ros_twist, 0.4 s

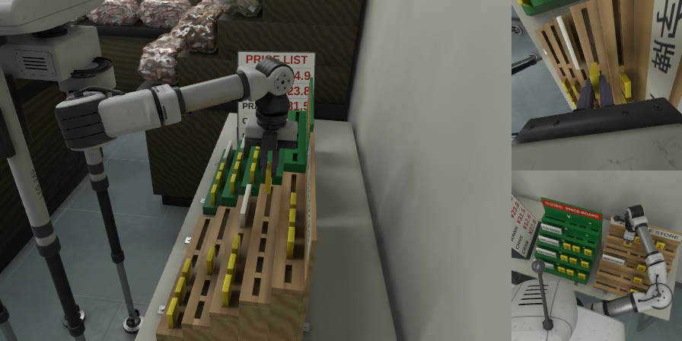R 719 -135 295, 1 -1 -100, 100 0 1, 11. Base. Camera 761 -900 783, -8 84 -54, 99 11 3

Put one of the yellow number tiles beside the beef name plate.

twist: {linear: {x: 0.001, y: 0.231, z: -0.004}, angular: {x: 0.02, y: 0.00, z: 0.02}}
gripper: {position: 0.000}
cmd_vel: {linear: {x: 0.000, y: 0.000}, angular: {z: 0.000}}
